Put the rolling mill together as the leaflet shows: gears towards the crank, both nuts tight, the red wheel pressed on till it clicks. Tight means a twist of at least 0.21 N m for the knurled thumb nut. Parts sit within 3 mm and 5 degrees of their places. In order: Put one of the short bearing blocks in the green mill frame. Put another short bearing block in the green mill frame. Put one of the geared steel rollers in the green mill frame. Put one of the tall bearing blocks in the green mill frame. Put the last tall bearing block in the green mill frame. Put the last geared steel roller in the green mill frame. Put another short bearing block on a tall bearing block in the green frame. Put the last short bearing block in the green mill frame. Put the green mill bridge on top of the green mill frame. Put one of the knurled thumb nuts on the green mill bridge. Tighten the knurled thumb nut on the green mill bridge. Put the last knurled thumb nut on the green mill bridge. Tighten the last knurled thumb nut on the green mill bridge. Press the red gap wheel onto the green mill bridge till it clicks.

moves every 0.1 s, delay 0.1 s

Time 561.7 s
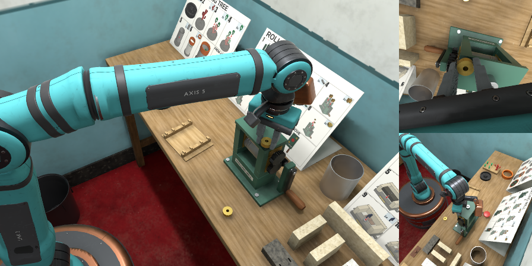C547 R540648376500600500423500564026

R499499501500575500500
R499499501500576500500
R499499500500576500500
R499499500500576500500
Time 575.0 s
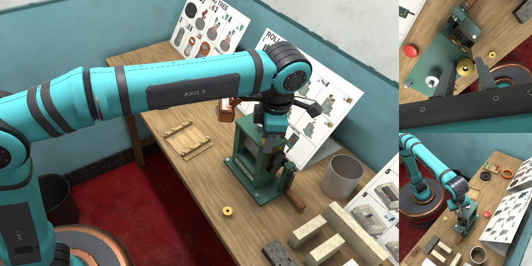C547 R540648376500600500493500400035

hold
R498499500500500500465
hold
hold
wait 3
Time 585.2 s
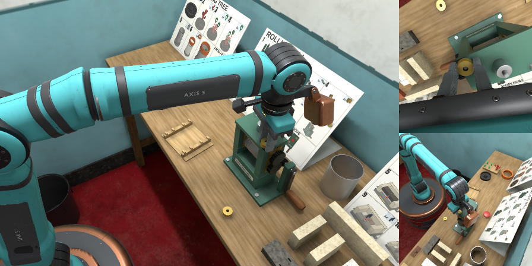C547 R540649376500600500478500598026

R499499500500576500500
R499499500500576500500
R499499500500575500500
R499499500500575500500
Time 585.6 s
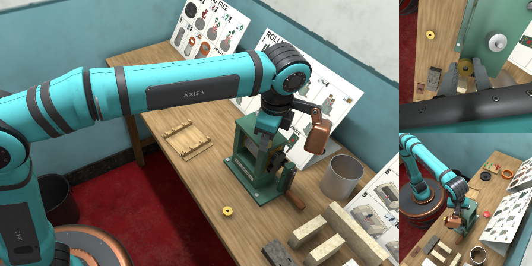C547 R540649376500600500557500582026

R499499500500576500500
R499499500500576500500
R499499500500576500500
R499499500500576500500
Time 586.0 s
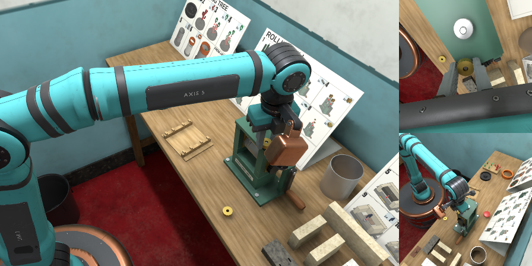C547 R540649376500600500599500515026

R499499500500576500500
R499499500500573500500
R499499500500555500500
R499499500500533500500
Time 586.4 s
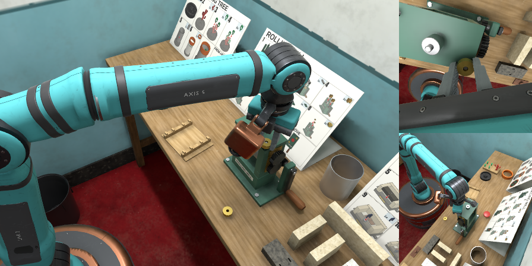C547 R540649376500600500579500438026

hold
hold
hold
hold
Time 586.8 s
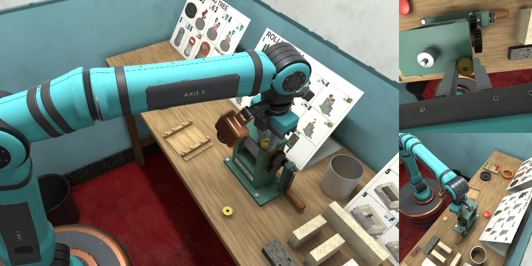C547 R540649376500600500558500418026

R499499500500500500515
R499499500500500500509
hold
R498498500
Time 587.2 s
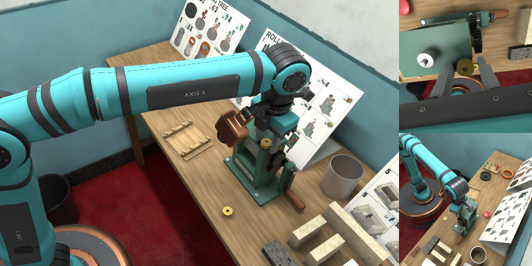C547 R540649376500600500558500418041

hold
hold
R498498500500497500500
R499499500500479500500
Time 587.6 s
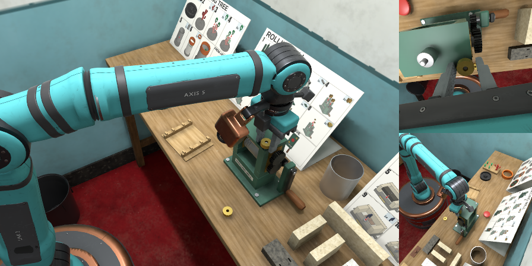C547 R540649376500600500558500418035

R499499500500457500500
R499499500500439500500
R498498500500429500500
R498498500500426500500
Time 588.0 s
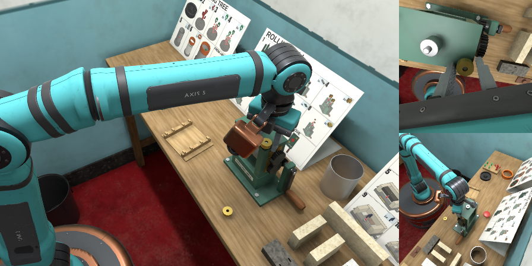C547 R540649376500600500587500450035

R498498500500425500500
R499499500500425499500
R499499500500424499500
R498499500500424499500
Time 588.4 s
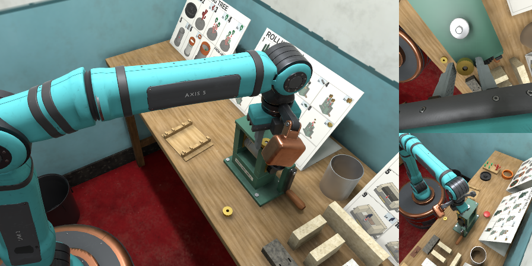C547 R540649376500600500596500529035

R498498500500424500500
R498498501500425500500
R499498501500425500500
R499499500500425499500
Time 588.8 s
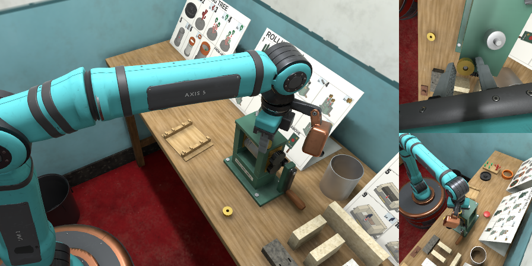C547 R540649376499600500544500590035

R499499500500424499500
R498499500500424499500
R498498500500424500500
R498498500500425500500
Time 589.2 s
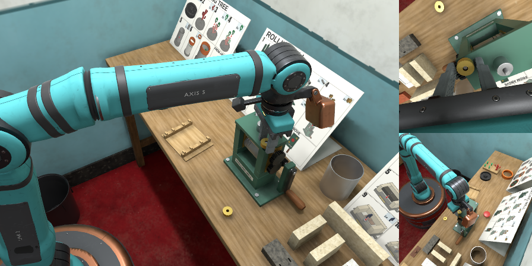C547 R540649376500600500465501594035

R499498500500427500500
R499499500501445500500
R499499500501467500500
hold
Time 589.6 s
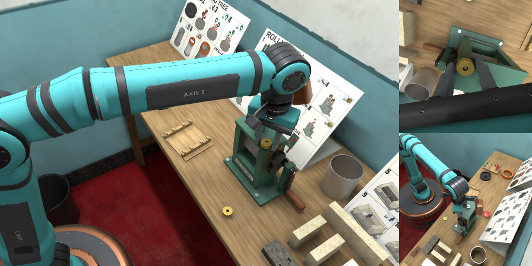C547 R540649376500600500411500547035

R499498500500496500500
hold
hold
R498499500500500500465
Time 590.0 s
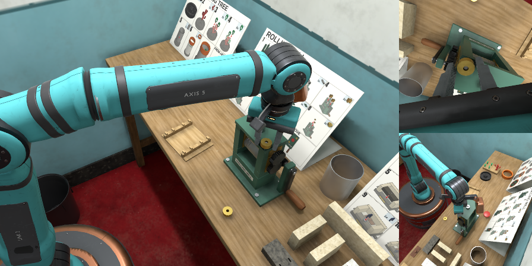C547 R540649376500600500408500540035

hold
hold
hold
R499499500500503500500
R499499500500521500500
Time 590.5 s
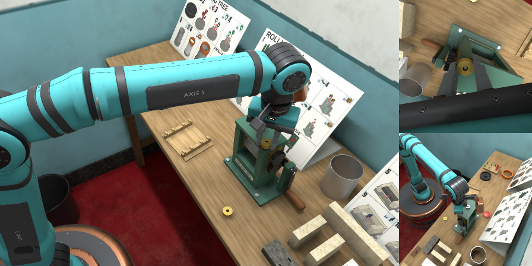C547 R540649376500600500408500540026

R499499500500543500500
R499499500500561500500
R499499500500570500500
R499499500500573500500
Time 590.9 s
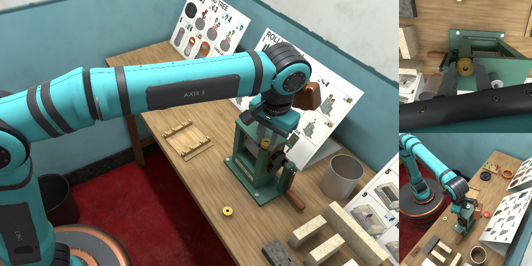C547 R540649376500600500434500575026

R499499500500575500500
R499499500500575500500
R499499500500575500500
R499499500500575500500
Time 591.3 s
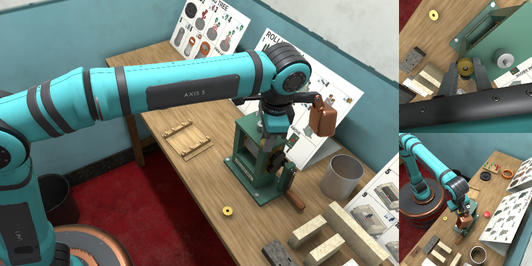C547 R540649376500600500509500600026

R499499500500575500500
R499499500500575500500
R499499500500575500500
R499499500500575500500
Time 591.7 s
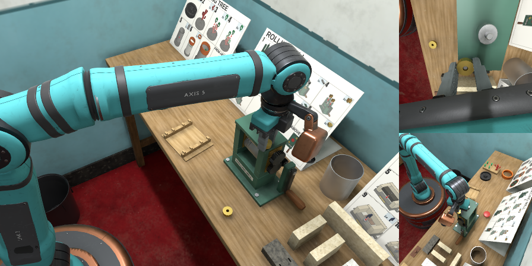C547 R540649376500600500578500562026

R499499500500569500500
R499499500500561500500
R499499500500553500500
R499499500500548500500
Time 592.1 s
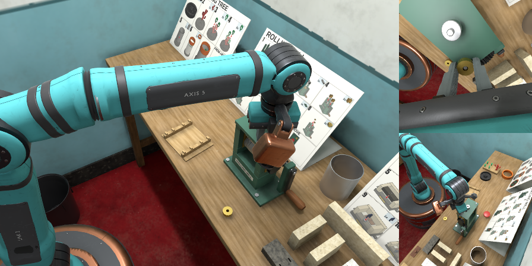C547 R540649376500600500600500494026

R499499500500537500500
R499499500500523500500
hold
hold
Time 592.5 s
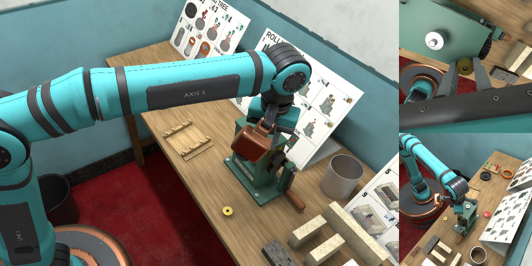C547 R540649376500600500591500458027

hold
hold
R499499500500501500516
hold
hold
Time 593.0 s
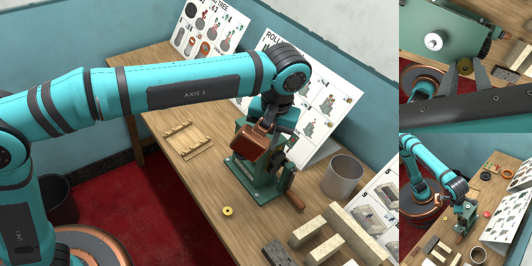C547 R540649376500600500590500457032

hold
hold
hold
R497486500500499499500
R495475499500496499500
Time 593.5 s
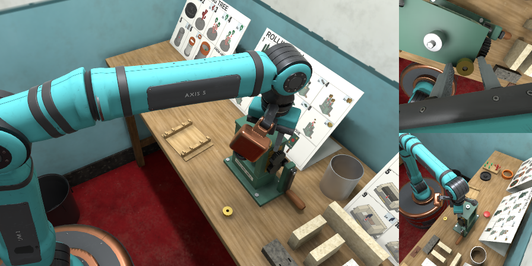C547 R540649376500600500590500456042

R490468496500488499500
R483471493500478500504
R475478488500465500500
R468487485500454500500
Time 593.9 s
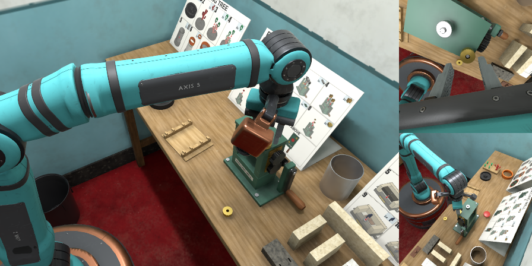C547 R537641374500600500595500469046

R465500482500446500500
R466513480500442500500
R470531479500441500500
R474546478500441500500
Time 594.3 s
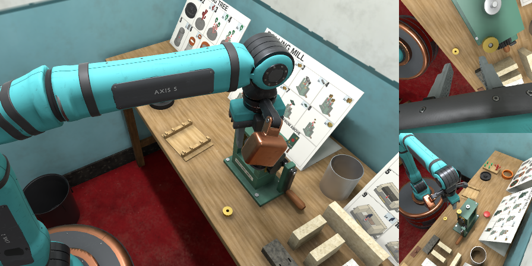C547 R527641369500600500597500525046

R479559479500443500500
R482567479500446499500
R485572480500448499500
R487573480500450499500
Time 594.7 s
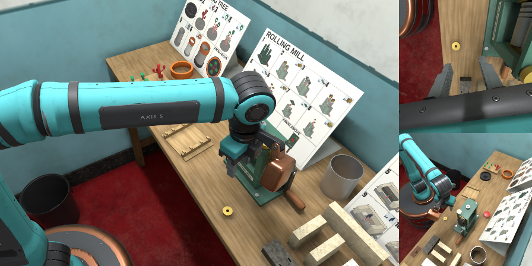C547 R521660362500600501564500576046

R488573482499454499500
R489570484499459499500
R491559488500470499500
R494545492500481500500
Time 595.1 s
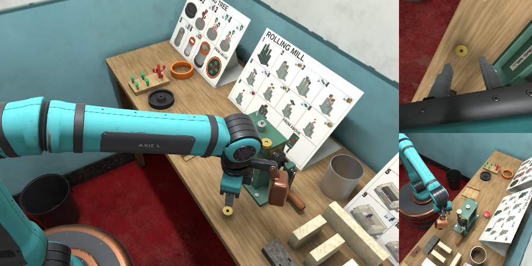C547 R518683357500600500520500598046

R497527496
R498513499
hold
hold
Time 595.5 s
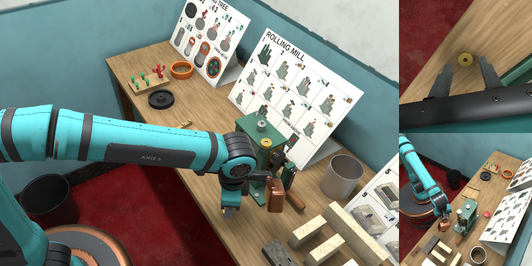C547 R517692355500600500509500600046

hold
R499508500
R499516500500500499500
R499522500
R499520500
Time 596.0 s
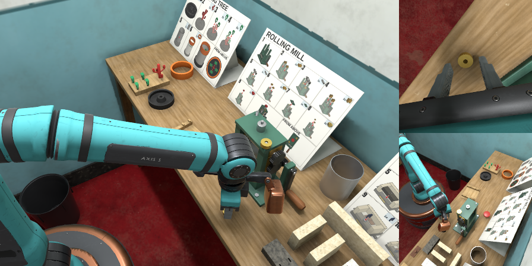C547 R517694355500600500509500600046

R499513500
hold
R499501500
hold
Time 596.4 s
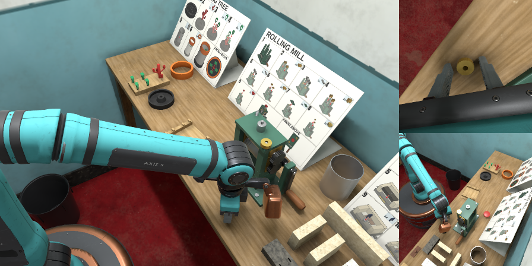C547 R517699355500600500509500600046

R498499500500500500460
R499499500500500500460
R499499500500500500460
R499499500500500500473
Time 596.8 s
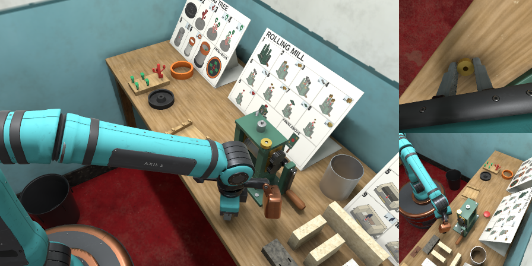C547 R517700355500600500509500600027

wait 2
R499487500
R499474500500499500500
R498457500500497500500
R497446500500494500500
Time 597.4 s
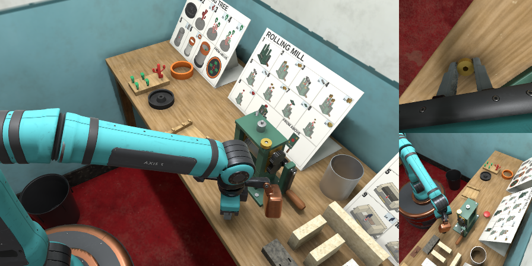C547 R517697355500600500509500600027

R494437499500488500500
R493432498500482500500
R491427497500476500500
R489425497500473500500
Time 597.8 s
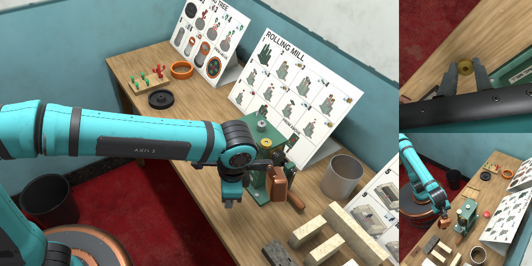C547 R516680355500600500498500600027

R488423497500470500500
R488422497500469500500
R488422497500468500500
R489423498500466500500
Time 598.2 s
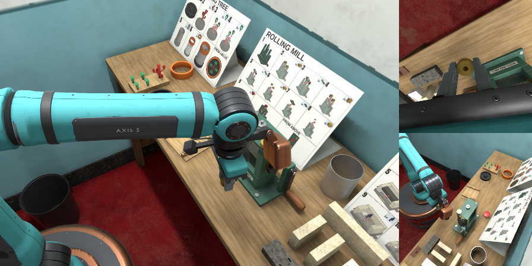C547 R513656354501600500468500595027

R491423501500462500500
R493425506500457500500
R497435513500451501500
R502449520499447501500
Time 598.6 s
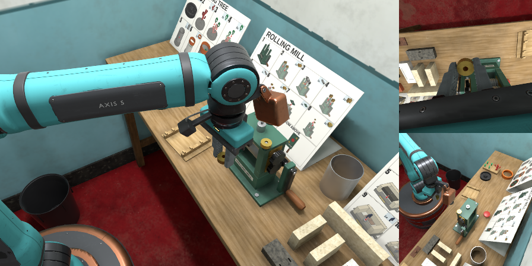C547 R511633354501600500434500575027

R509470529499445500500
R515488536500444500500
R519502542500443500500
R522510544500442500500
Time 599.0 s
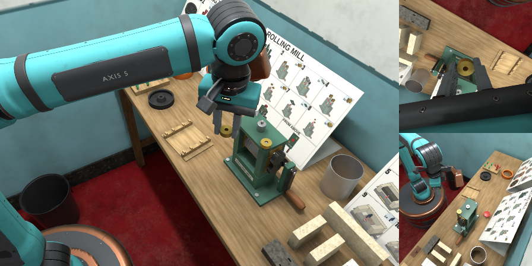C547 R513620361501600500403501526027

R523514546500442500500
R523515546500441500500
R523516547500441501500
R523515547500441500500
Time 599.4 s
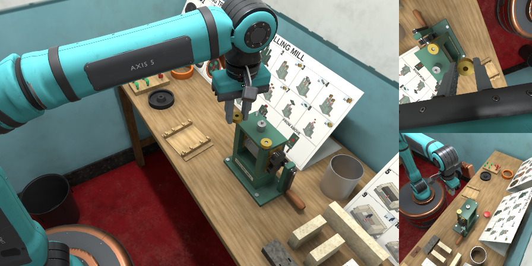C547 R520624375501600500407500464027

R524515547500441500500
R524515547500441500500
R523514546500443500500
R522515544500445500500
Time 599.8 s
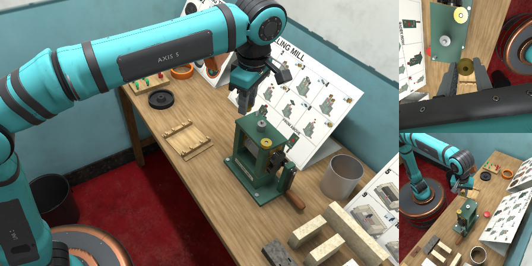C547 R527629390501600500447500415027

R518518537500453500500
R514522529500463500500
R508526519500476500500
R504526511501487500500
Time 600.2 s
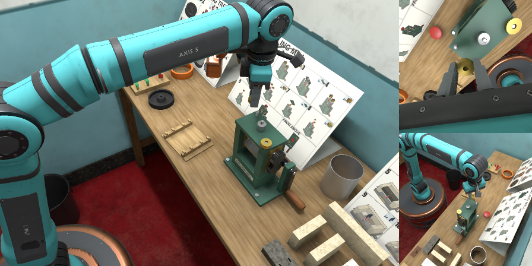C547 R534635402500600500498500400027

R501520505501494500500
hold
hold
hold
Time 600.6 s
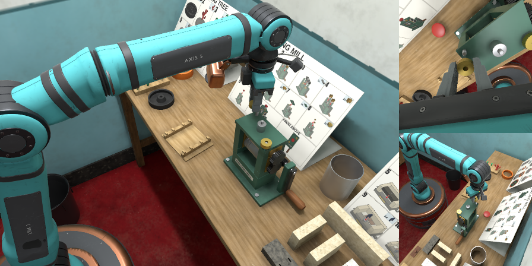C547 R535642405500600500510500400027

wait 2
R500500500
R502501500
R504502500
R505503500
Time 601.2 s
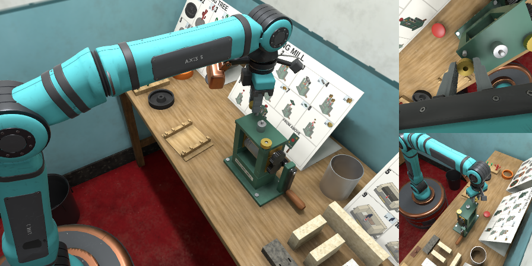C547 R536643405500600500510500400027

R505503500
R505503500
R503503500
R502504500499500500500
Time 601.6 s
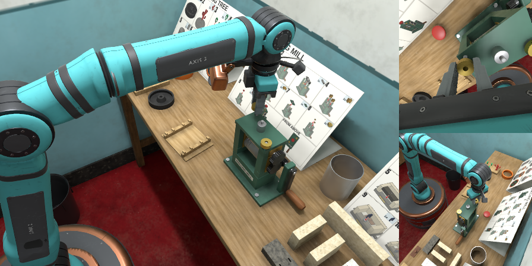C547 R538644405500600500510500400027

R500504500
R499505500
R499506500
R499506500
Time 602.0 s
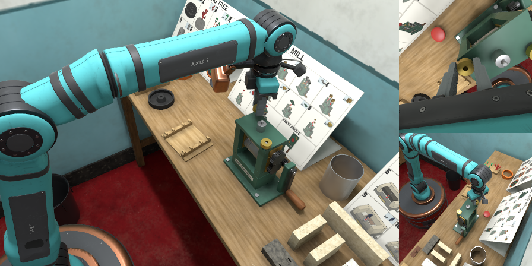C547 R538646405500600500510500400027

hold
hold
hold
R498499500500523500500
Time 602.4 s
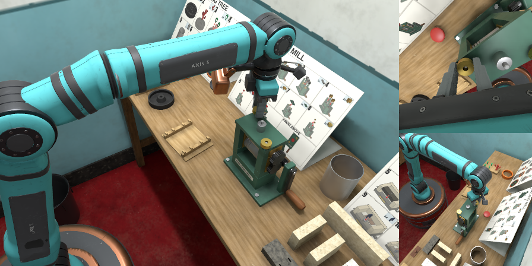C547 R539648405500600500510500400027

R498499500500546499500
R498499500500565499500
R498499500500572499500
R498499500501575500500
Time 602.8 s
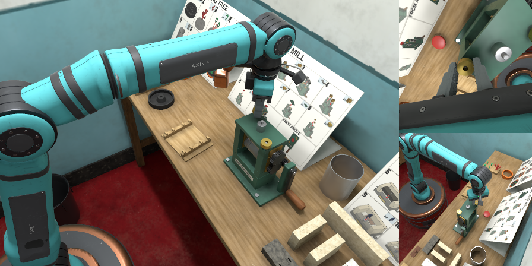C547 R539648405500600499474499403027

R498499500501576500500
R498499500501576500500
R498499500500576499500
R498499500500576499500
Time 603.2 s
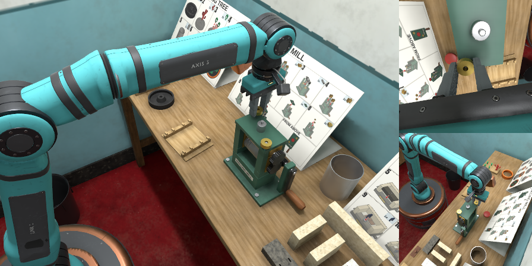C547 R538648405500600500412500452027

R498499500500576499500
R498499500500576499500
R498499500500576499500
R498499500500576499500
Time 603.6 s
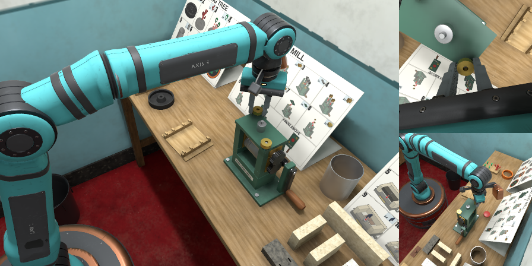C547 R538648405500600500405500531027

R498499501500576499500
R498499501500576499500
R498499501500576499500
R498499501500576500500
